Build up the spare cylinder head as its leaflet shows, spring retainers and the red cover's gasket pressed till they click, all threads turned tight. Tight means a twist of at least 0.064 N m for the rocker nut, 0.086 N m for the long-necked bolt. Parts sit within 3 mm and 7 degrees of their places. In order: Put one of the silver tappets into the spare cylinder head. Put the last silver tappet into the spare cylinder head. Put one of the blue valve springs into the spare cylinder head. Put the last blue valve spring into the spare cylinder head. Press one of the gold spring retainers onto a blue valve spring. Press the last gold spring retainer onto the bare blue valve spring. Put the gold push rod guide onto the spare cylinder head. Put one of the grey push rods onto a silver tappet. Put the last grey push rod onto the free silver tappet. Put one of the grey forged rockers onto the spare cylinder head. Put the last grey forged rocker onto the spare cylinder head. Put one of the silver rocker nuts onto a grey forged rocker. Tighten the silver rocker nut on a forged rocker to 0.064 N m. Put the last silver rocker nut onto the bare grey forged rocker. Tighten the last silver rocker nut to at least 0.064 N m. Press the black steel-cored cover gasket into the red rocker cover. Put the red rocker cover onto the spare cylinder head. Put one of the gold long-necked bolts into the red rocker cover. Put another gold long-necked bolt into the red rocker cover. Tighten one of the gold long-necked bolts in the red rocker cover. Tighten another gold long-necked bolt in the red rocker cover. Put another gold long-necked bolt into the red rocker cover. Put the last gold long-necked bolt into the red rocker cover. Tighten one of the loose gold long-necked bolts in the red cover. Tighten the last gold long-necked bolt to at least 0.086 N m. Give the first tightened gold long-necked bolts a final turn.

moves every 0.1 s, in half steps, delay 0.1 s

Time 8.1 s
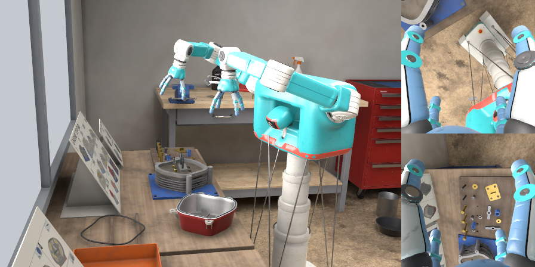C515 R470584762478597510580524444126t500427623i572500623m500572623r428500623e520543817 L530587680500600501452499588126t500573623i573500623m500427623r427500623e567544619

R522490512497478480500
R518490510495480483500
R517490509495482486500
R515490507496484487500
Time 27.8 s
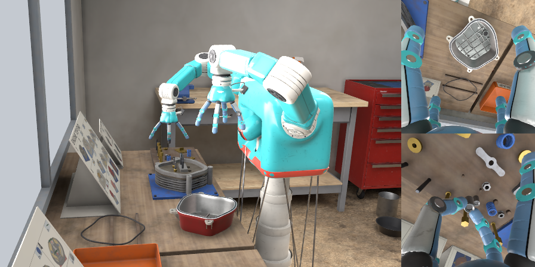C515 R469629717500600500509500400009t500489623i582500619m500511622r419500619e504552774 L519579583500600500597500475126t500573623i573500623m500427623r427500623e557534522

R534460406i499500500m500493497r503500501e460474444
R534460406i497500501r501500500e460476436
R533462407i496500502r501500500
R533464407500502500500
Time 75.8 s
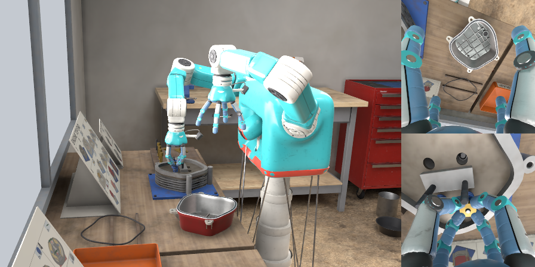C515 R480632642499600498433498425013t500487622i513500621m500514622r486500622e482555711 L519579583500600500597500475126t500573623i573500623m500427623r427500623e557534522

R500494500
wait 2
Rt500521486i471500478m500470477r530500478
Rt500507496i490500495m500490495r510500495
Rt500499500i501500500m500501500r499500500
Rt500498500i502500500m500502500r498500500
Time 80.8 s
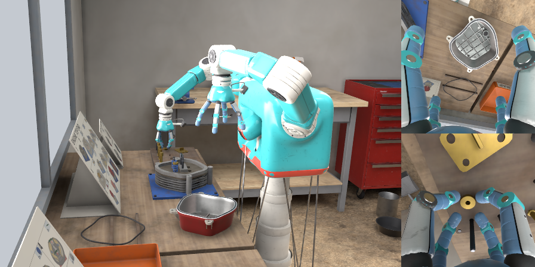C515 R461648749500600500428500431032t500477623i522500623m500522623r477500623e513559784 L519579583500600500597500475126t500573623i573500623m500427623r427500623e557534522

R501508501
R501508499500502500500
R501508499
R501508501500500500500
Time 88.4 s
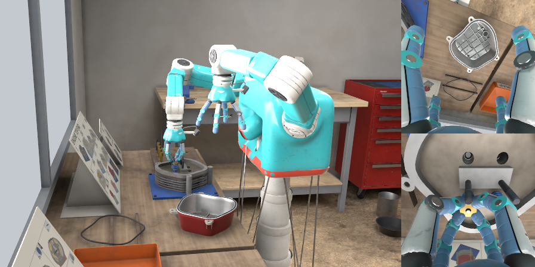C515 R478632653499600498444497417013t500487622i513500622m500514622r487500622e481556722 L519579583500600500597500475126t500573623i573500623m500427623r427500623e557534522

R500498500
R500494500
R500494500
hold
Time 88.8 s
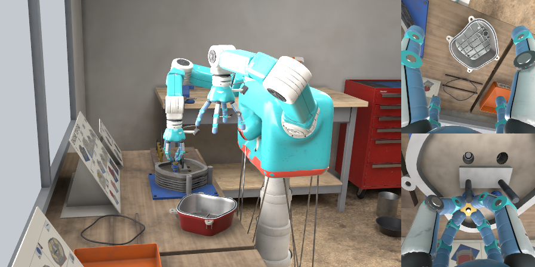C515 R478632653500600498444498417013t500487622i513500622m500514622r487500622e481556722 L519579583500600500597500475126t500573623i573500623m500427623r427500623e557534522

hold
Rt500516491i477500486m500477486r523500486
Rt500501500i499500500m500499500r501500500
Rt500499500i501500500m500501500r499500500
Rt500498499i502500499m500502499r498500499
Rt500497499i502500499m500503499r497500499
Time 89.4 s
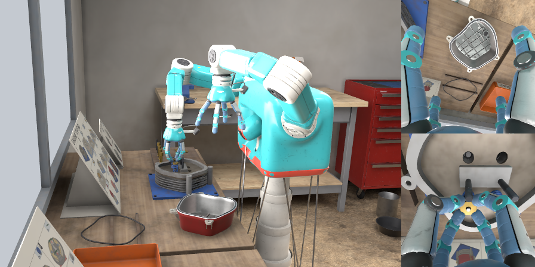C515 R478631653499600498444498417018t500484623i516500623m500516623r484500623e481556722 L519579583500600500597500475126t500573623i573500623m500427623r427500623e557534522

Rt500495500i505500500m500505500r494500500
Rt500494500i506500500m500506500
Rt500496501m500504501r495500501
hold
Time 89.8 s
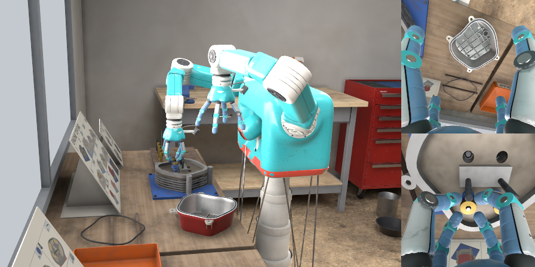C515 R477631653499600498444498417029t500478623i522500622m500521623r479500623e481556722 L519579583500600500597500475126t500573623i573500623m500427623r427500623e557534522

R503498500i501500501
R503486500500502500500m500501500
R503464500501506501500
R503450506501516501500
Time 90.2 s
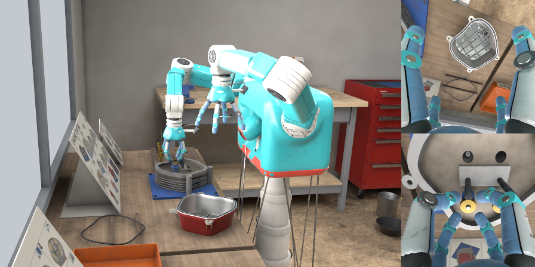C515 R478628653499600498442498418031t500478623i523500623m500522623r478500623e482554723 L519579583500600500597500475126t500573623i573500623m500427623r427500623e557534522

R501452516500526500500
R502462531500534500500t500499500
R502478548500536500500e512472544
R503490561500536500500e513480554
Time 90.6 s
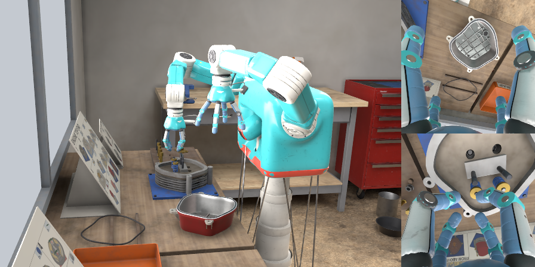C515 R478620659499600498425498434032t500477623i523500623m500523623r478500623e484548729 L519579583500600500597500475126t500573623i573500623m500427623r427500623e557534522

R505496565500536500500
R503498567500538500500
R502498568501538499500
R502500568501536499500
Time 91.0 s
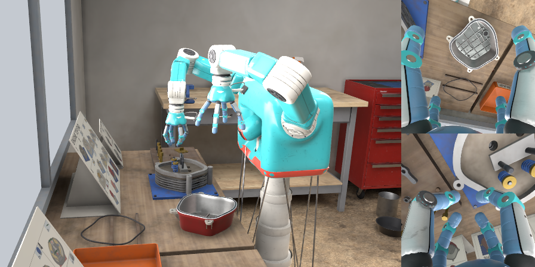C515 R478620674499600498409498458032t500477623i523500623m500523623r478500623e488546743 L519579583500600500597500475126t500573623i573500623m500427623r427500623e557534522

R503504567500536500500
R503506567501536501500
R503508567503536500500
R505510565501536499500e529496553
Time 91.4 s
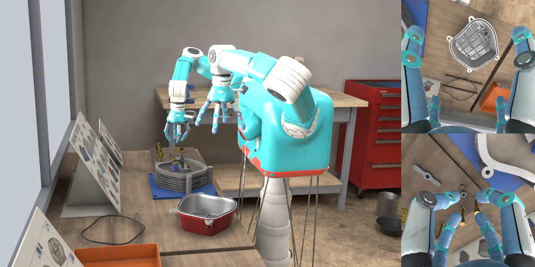C515 R479622689498600499401498484032t500477623i523500623m500523623r478500623e493546756 L519579583500600500597500475126t500573623i573500623m500427623r427500623e557534522

R503512564500536500500
R503512564500536500500
R503516564500536500500
R503518564500536500500
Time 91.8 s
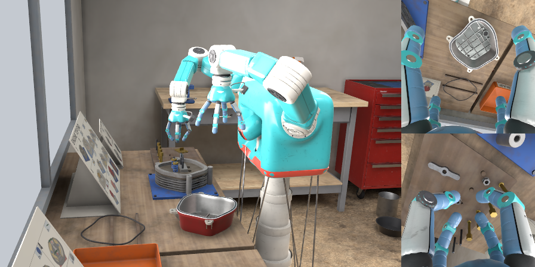C515 R479626703498600499401499512032t500477623i523500623m500523623r478500623e500547768 L519579583500600500597500475126t500573623i573500623m500427623r427500623e557534522

R503518564500536500500
R503518564500536500500
R502518565501536499500
R500518564501536499500
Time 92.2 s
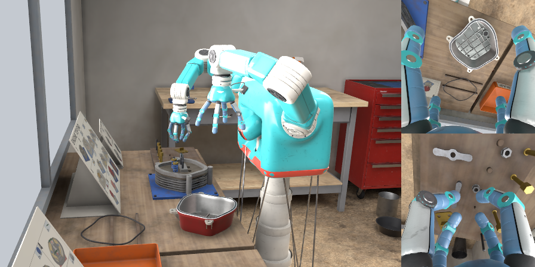C515 R480630717499600500408499539032t500477623i523500623m500523623r478500623e509550778 L519579583500600500597500475126t500573623i573500623m500427623r427500623e557534522

R503518564500536500500
R503518564500536500500
R503518564501536501500
R503518564501536501500
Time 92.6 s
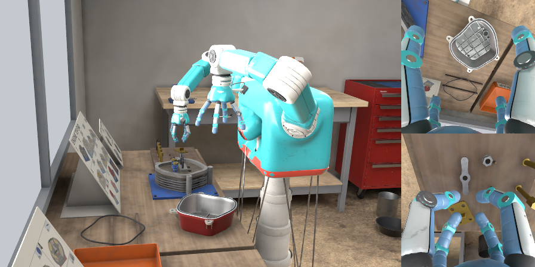C515 R480635731499600500422499563032t500477623i523500623m500523623r478500623e518552785 L519579583500600500597500475126t500573623i573500623m500427623r427500623e557534522

R503518564500536500500
R502520559500536500500
R501520555500534500500
R501516541500526500500
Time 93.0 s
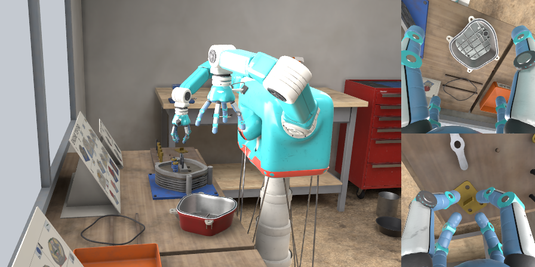C515 R480640745499600500442500582032t500477623i523500623m500523623r478500623e526553790 L519579583500600500597500475126t500573623i573500623m500427623r427500623e557534522

R503506520
hold
R501498499
hold
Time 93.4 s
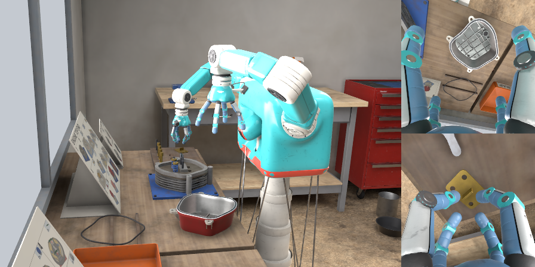C515 R481641747499600500446500584032t500477623i523500623m500523623r478500623e527554791 L519579583500600500597500475126t500573623i573500623m500427623r427500623e557534522

R501508499
R501528499e480502491
R500538500
R499534499500500500500
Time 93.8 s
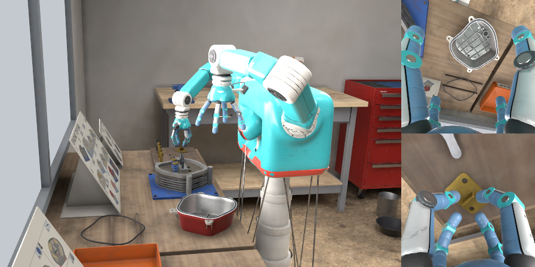C515 R480646747499600500446500584032t500477623i523500623m500523623r478500623e524554790 L519579583500600500597500475126t500573623i573500623m500427623r427500623e557534522

R503522500
R503508500
R503500500500500500500
hold
